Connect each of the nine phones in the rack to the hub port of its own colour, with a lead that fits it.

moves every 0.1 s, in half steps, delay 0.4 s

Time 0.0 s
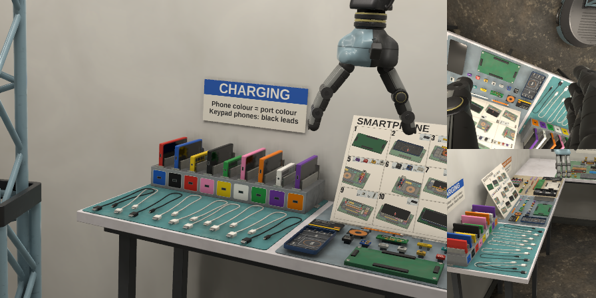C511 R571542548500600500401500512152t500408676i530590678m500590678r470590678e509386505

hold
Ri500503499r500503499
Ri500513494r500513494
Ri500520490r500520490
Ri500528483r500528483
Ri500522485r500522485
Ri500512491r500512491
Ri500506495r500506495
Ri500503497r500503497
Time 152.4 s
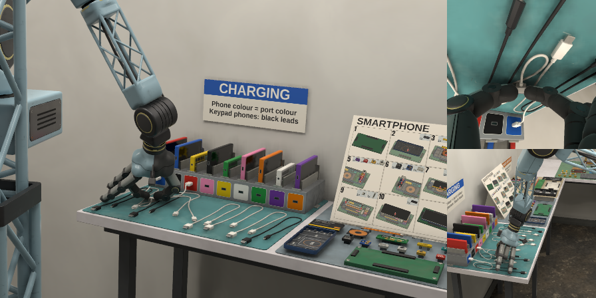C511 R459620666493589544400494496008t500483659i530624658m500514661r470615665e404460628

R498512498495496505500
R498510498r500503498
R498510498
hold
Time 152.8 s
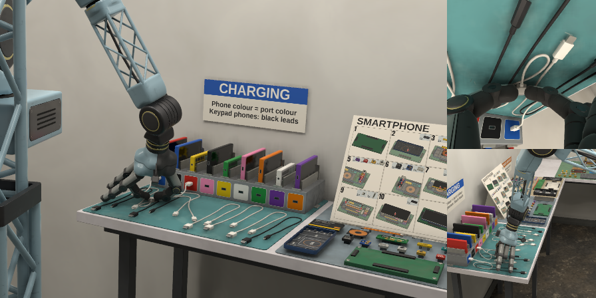C511 R459620667488591540401491492008t500483658i530624658m500515661r470615665e407460628

Rm500490495r500503498
Rt500506497
Rr500503498
hold
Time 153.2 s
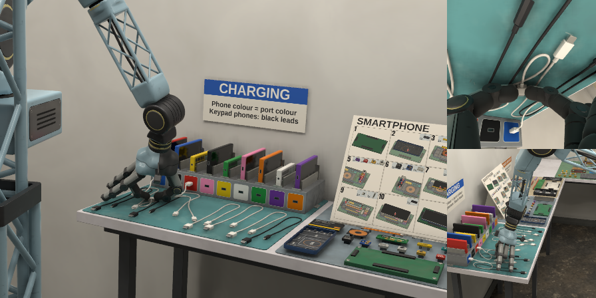C511 R459620667487591538401489491009t500483657i530624658m500515661r470617664e408460628

hold
hold
hold
hold
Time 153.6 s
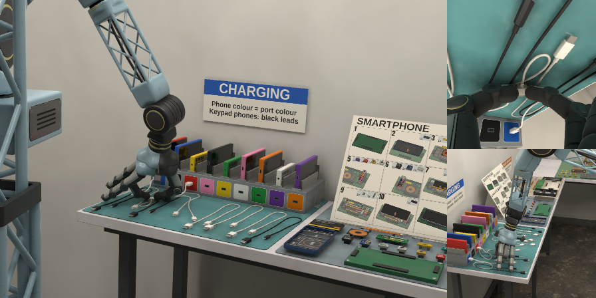C511 R459620667487591538401489491009t500483657i530624658m500515661r470619662e408460628

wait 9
R498506498
R498502498
R498498498
R498494498502500502500
R498488500504500501500
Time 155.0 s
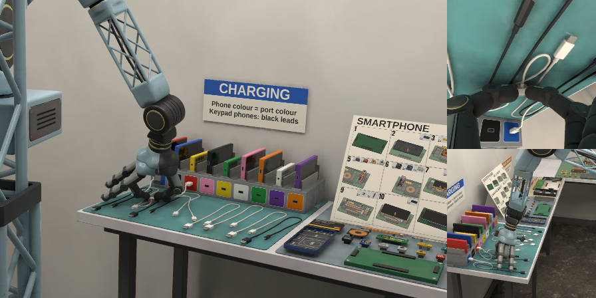C511 R459620667487591538401489491009t500483657i530624658m500515661r470621661e408460628

R500480500
R500474498504500499500
R500472498504500501500
R500476500504500501500e494484493
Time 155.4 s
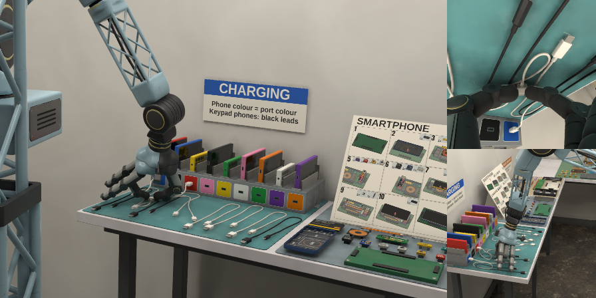C511 R458620666486591538401489491008t500483657i530624658m500515661r470621661e408459628

R502482502
R500490500
hold
R500498500
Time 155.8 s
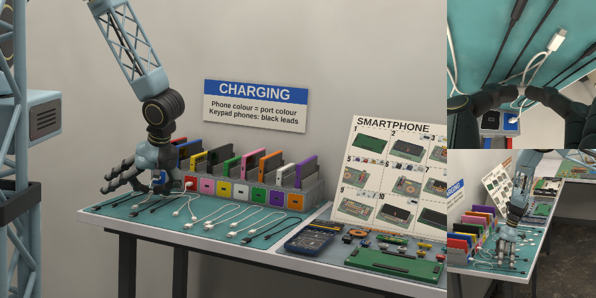C511 R458614666486590542401489491008t500483657i530624658m500515661r470621661e407454625

hold
hold
hold
R500496498t500503499i500500499m500493497r500503497
